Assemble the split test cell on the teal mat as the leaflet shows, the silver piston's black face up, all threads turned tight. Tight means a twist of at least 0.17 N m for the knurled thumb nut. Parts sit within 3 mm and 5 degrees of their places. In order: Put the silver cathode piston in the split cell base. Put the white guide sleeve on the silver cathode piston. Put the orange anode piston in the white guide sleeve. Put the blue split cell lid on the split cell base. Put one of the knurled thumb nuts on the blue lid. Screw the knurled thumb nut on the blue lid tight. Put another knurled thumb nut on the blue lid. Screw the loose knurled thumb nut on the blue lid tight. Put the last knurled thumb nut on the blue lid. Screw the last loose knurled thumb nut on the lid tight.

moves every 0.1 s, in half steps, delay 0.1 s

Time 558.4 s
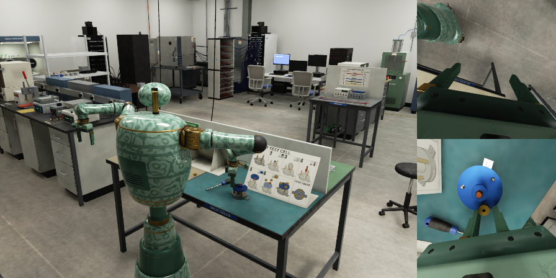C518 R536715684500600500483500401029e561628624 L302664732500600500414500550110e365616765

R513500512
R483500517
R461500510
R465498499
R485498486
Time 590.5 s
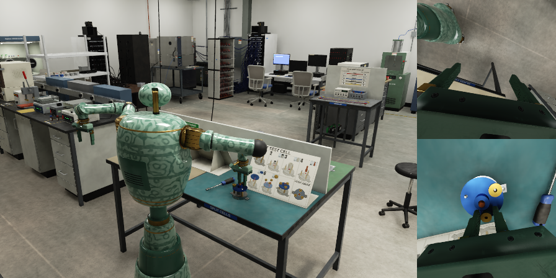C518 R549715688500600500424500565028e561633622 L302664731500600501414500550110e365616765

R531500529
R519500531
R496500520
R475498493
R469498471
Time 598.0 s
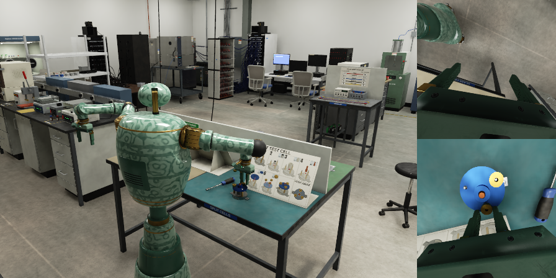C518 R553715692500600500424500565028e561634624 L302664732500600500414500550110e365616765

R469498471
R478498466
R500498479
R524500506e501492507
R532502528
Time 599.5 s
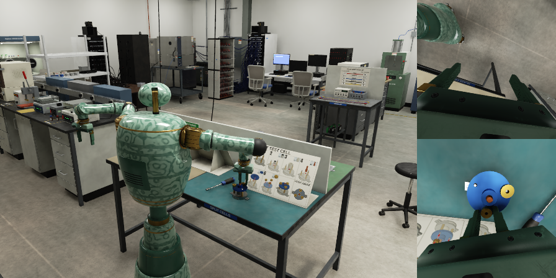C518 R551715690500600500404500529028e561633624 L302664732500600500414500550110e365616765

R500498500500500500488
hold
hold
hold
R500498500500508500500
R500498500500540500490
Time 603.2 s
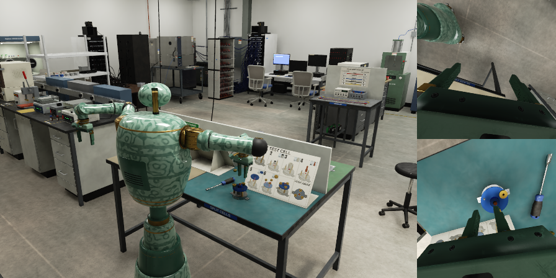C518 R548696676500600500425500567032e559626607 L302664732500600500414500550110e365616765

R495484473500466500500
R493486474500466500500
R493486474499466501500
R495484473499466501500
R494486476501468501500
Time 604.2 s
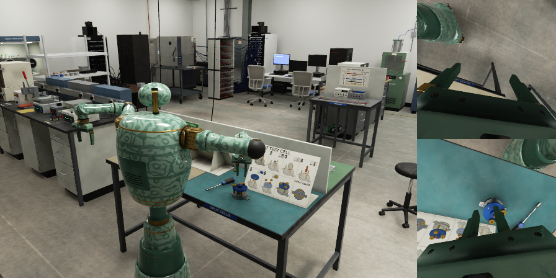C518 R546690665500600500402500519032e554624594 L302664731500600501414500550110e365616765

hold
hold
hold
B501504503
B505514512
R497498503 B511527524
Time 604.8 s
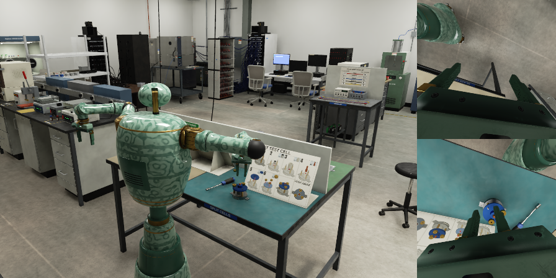C518 R545690665500600500402500518032e554624594 L302664731500600501413500550110e365616765

B516540535
B518550542
B519555546
B519554546
B518548542
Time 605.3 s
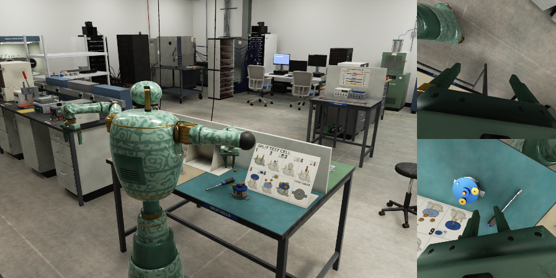C518 R527690697500600500400500506032e545624627 L277664733500600500408500539110e336616774

B515538533
B510526522
hold
hold
hold
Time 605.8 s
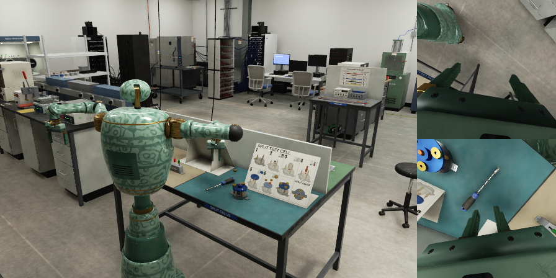C518 R510690722501600500400501496032e535624654 L257665731501600500404501529110e312616777

hold
hold
hold
hold
hold
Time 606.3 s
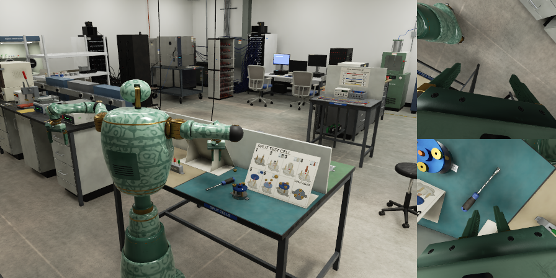C518 R510690721500600500400500496032e535624653 L258665731500600500404500529110e312616778

hold
hold
R499500501500500500522
R504504504506494500500
R506508510508488501500
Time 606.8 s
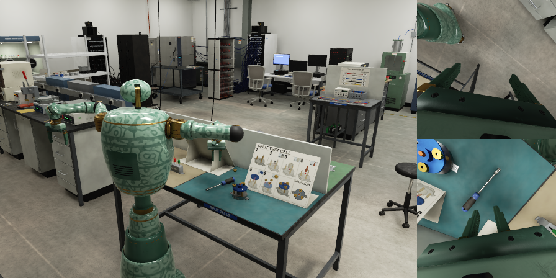C518 R511690721500600500400500496037e535624653 L258664731500600501404500529110e312616777

R510510518514484501500
R511514525518480503500
R513516526521476503500
R514518528522474504500
R514516528522474507500
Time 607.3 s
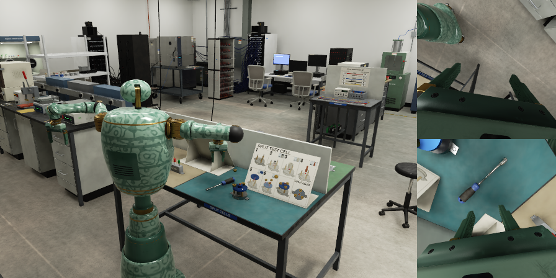C518 R513693726498599513402500480054e534624651 L258664730500600501404500529110e312616777

R514516528524472509500
R512516529522472510500
R512518529522474510500
R518520535522474510500
R526522544519474510500
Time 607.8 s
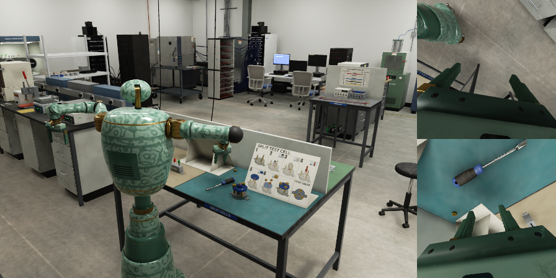C518 R516698734485594530410499457054e534624649 L258664730500600501404500529110e312616777

R536526556515480508500
R543528564511486506500
R548528567507492505500
R551526567504496502500
R551526567501498499500
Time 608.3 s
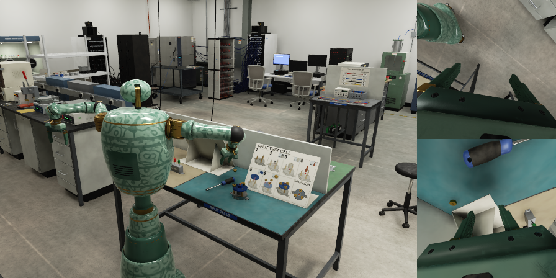C518 R526704748473589537418499443054e536627661 L258664731500600501404500529110e312616777

R550528565501498499500
R547530565e494520580
R543532561500500500500
R538536555
R530540546
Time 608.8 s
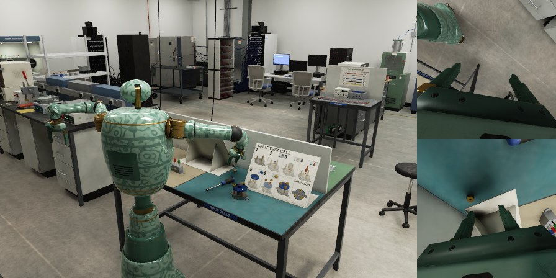C518 R539712765472588538419500441054e535633682 L258664730500600501404500529110e312616777

R523536538501500499500
R517528528
R509516516
hold
hold
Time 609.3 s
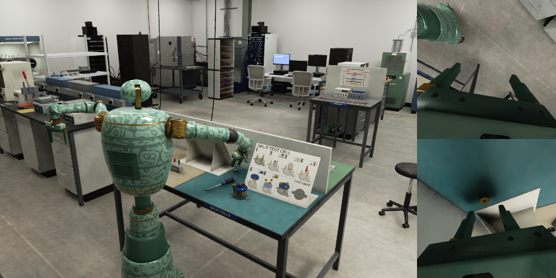C518 R544720774472588538420500441054e530641695 L258664731500600500404500529110e312616777

hold
R501500499
R500502500500500500488
R499514501
R497526503499500499500
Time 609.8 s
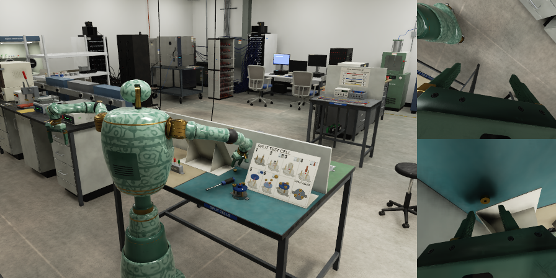C518 R545721775472588538419500441042e530641695 L258664730500600501404500529110e312616777

R497532503
R499530501
R500526500
R499522499
R500514500500500500500
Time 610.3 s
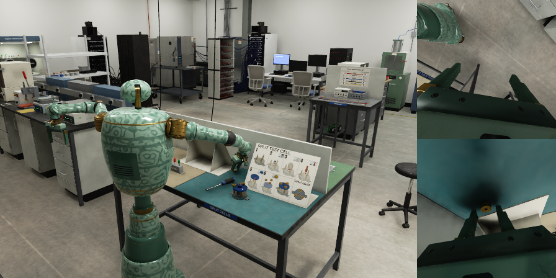C518 R544728775472588538419500441042e528645699 L258664731500600501404500529110e312616777

hold
hold
hold
R500498497500500500474
hold
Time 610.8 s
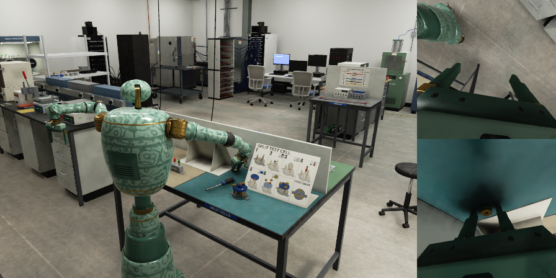C518 R544730775472588538419500441042e527647700 L258664730500600501404500529110e312616777

hold
R500500500
hold
hold
R500476500500500500490
R500450500
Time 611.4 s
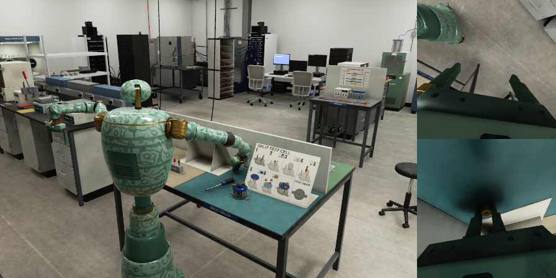C518 R544730775472588538419500441022e527647700 L258664730500600501404500529110e312616777

R500422500
R499404499
R494394490
R483398478
R468420451
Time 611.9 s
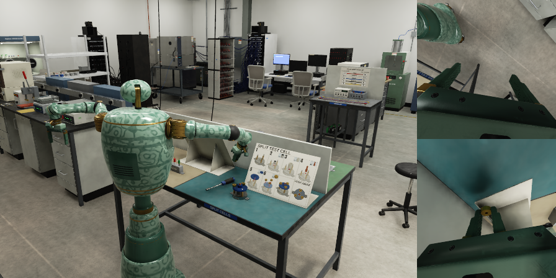C518 R543707774473589538419501441021e533635691 L258664731500600501404500529110e312616777

R452446428500502503500
R443472411
R439490407
R442500401499500501500
R452500398499502501500
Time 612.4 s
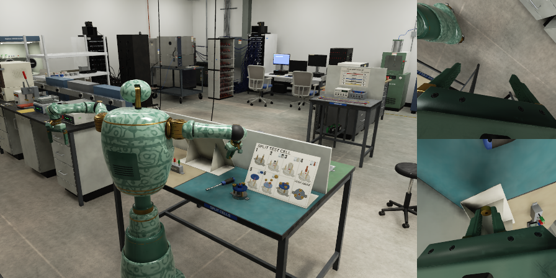C518 R531698754473588538419501442021e537627667 L258664730500600501404500529110e312616777

R474498392
R494498391
R517498389499500501500e469488402
R532500391499502501500e465492409
R542500394e459492414
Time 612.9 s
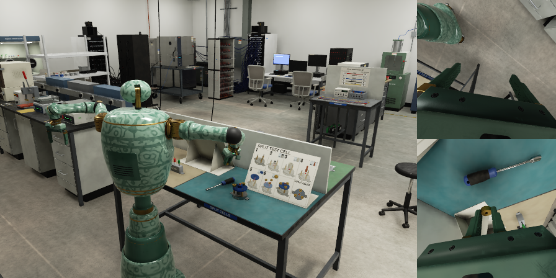C518 R528697726474589538418501443021e531623641 L258664730500600501404500529110e312616777

R546498395
R548498394499502501500
R546496395
R545498397500502500500
R545498397e463492455
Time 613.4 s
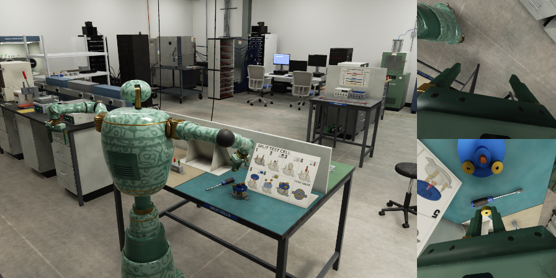C518 R540697699474588539417500445021e520620622 L258664730500600501404500529110e312616777

R545498397500502500500e467498463
R545500399e472496471
R538516413497502500500e483502483
R530530434
R518540463
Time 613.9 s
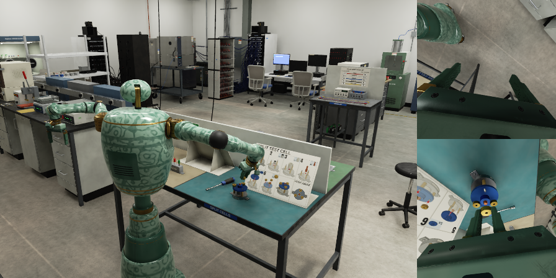C518 R550699674475588540416500446021e512619613 L258664730500600501404500529110e312616777

R508542485
R501526499
hold
hold
hold
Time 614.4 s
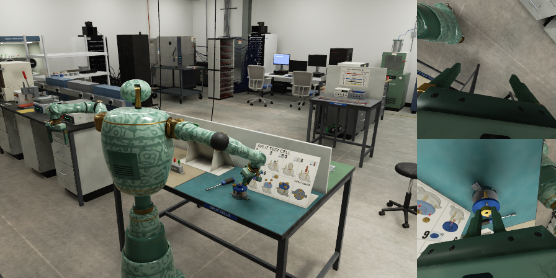C518 R552706671475589539416500446021e513622614 L258664730500600501404500529110e312616777

R495508507
R489514515
R486518518
R486516518501500499500
R489516515
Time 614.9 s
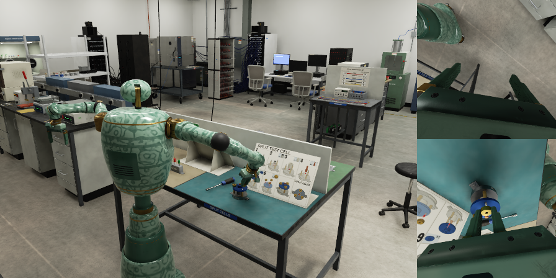C518 R550709674475589539416500446021e514622615 L258664730500600501404500529110e312616777

R492516512
R495514507
R497514503
R500512500
R500512500
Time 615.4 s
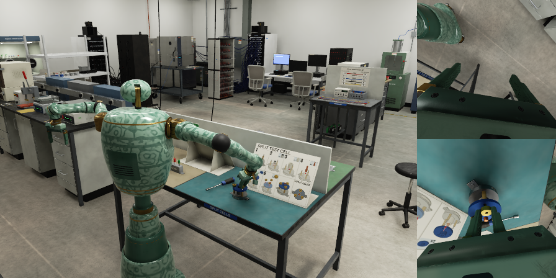C518 R548713676475588540416500446021e515624616 L258664730500600501404500529110e312616777

R500508500
hold
hold
R500504500500514500500
R500504500500528500500e480508480
R500504500500532500500
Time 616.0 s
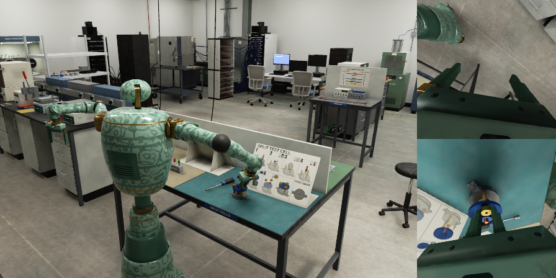C518 R548714676477588541414501449021e515625616 L258664730500600501404500529110e312616777

R500504500500532500500
R500504500500534500500
R500504500499532501510
R500502500499520501507
hold
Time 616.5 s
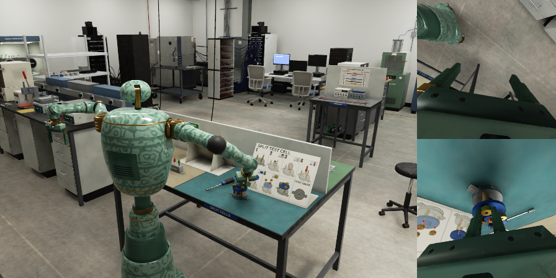C518 R549714676489588546403501476021e510625611 L258664730500600501404500529110e312616777

hold
hold
hold
hold
R499500499494500500500
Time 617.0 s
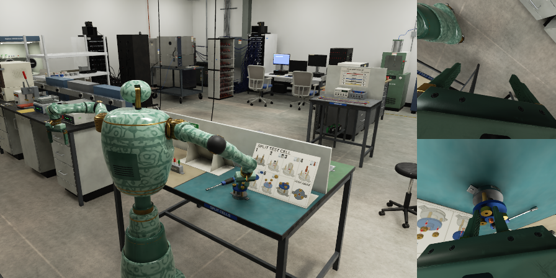C518 R549714676490588546402500479028e510624611 L258664730500600501404500529110e312616777

R500502497487498498500
R500502500482494495500
R500502500478492493500
R500502500473492494500
R500502497471492494500
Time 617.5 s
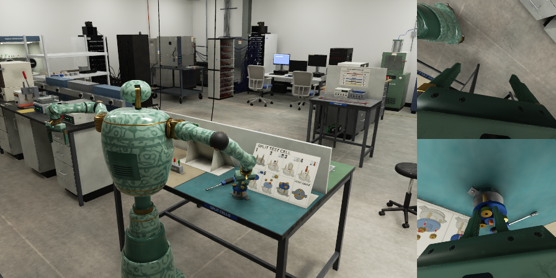C518 R549715676492593535403501476028e513620614 L258664730500600501404500529110e312616777

R500502500471492491500
R501502499471492491500
R500502500474492491500
R501500499478492493500e517498522
R501500499483494493500
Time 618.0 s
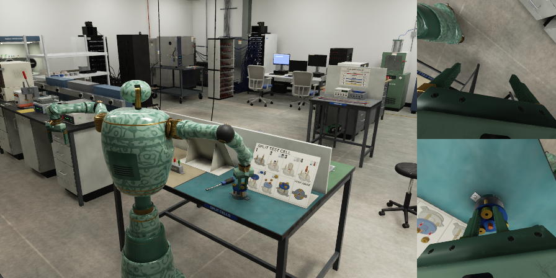C518 R549715676497599510405500469028e521614623 L258664730500600501404500529110e312616777

R500500500488496495500
R495500510
R490498519
R489498515
R492500499
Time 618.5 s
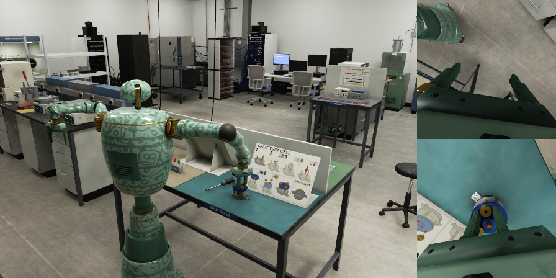C518 R548715678500600500406500466028e523614627 L258664730500600501404500529110e312616777

R502500475
R511500458
R518500468
R517498493
R506498524
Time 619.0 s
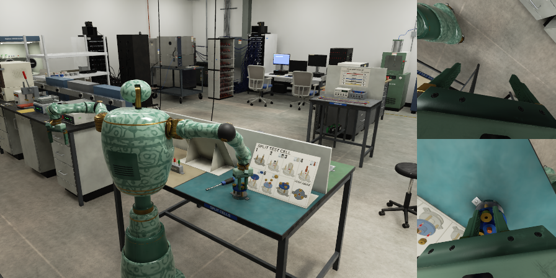C518 R549715673501600501406501466028e522613625 L258664730500600501404500529110e312616777

R490500540
R482500532
R483500507
R493500474e488498484
R508500458e483498475
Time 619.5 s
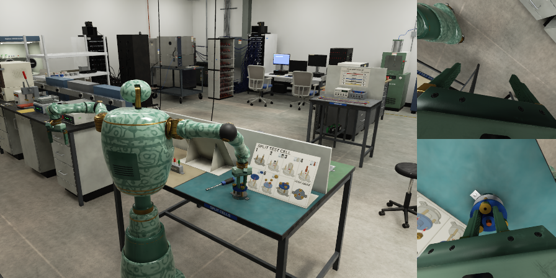C518 R547715678500600500406500466028e524614627 L258664731500600500404500529110e312616777

R518500468e491496487
R519500491e503502503
R506498524
R492498542
R482500532
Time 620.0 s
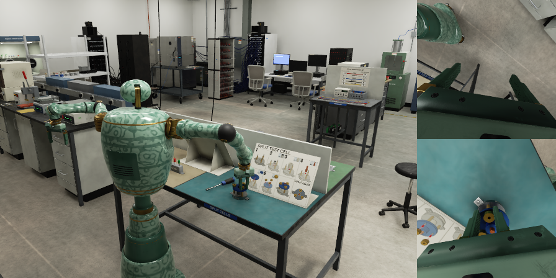C518 R550715674500600500406500466029e523614626 L258664730500600501404500529110e312616777

R483500507
R493500474
R508498458
R518498468
R517498493
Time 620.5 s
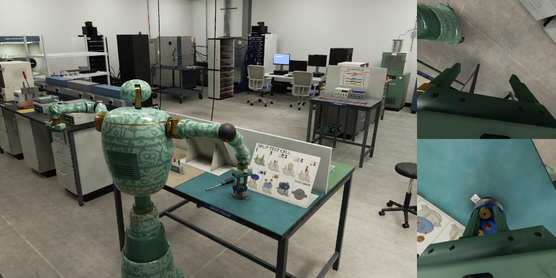C518 R548715674501600501406501466029e522613625 L258664730500600501404500529110e312616777

R506500524
R490500540
R482500532
R484500506
R493500474
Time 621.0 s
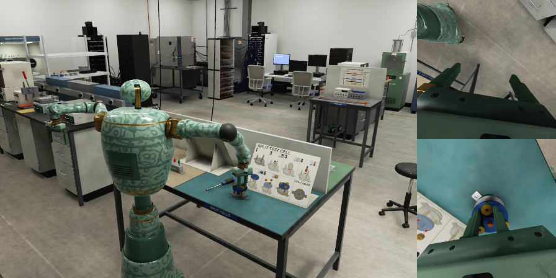C518 R548715678500600500406500466028e524614628 L258664730500600501404500529110e312616777

R508498458e484496479
R519500470e491502487
R517500493
R506498524
R490498540
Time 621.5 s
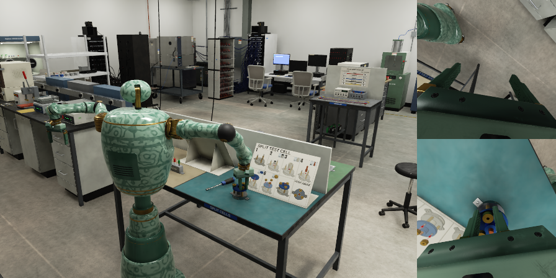C518 R550715673500600500406500466028e522614625 L258664730500600501404500529110e312616777

R482500532
R483500507
R493500477
R508498458
R518500468
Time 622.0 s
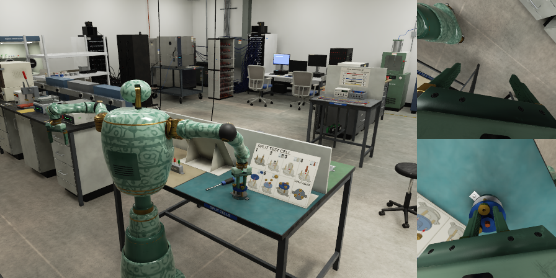C518 R547715677501600500406501466029e523614626 L258664731500600500404500529110e312616777

R519498491
R506498524
R490500540
R481500533
R483500507
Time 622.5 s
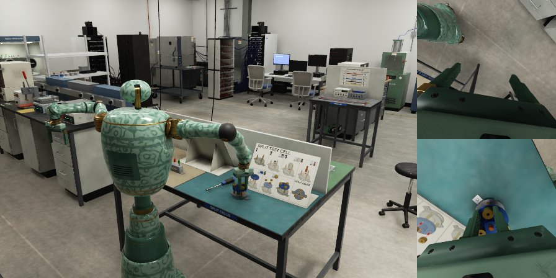C518 R549715677500600500406500466029e523614627 L258664730500600501404500529110e312616777

R494500476e487500479
R510498457e483496475
R518500468
R519500494
R507500526
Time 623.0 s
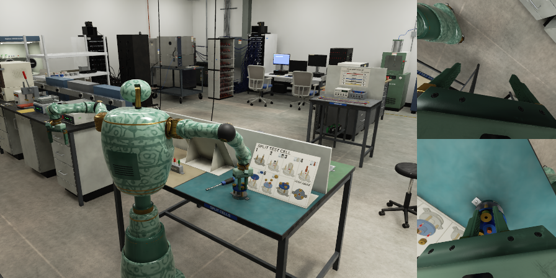C518 R549715673500600501406501466028e522613624 L258664730500600501404500529110e312616777

R490500540
R482498532
R481498512
R486500499
hold
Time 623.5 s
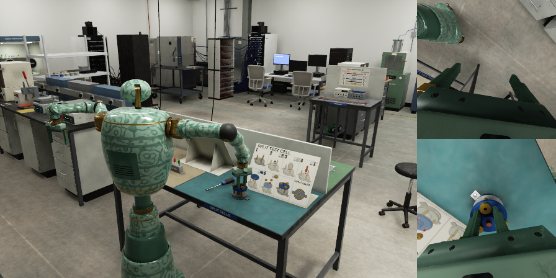C518 R547715678500600500406500466028e524614627 L258664731500600500404500529110e312616777

hold
hold
R506500476
R514500458
R519498464
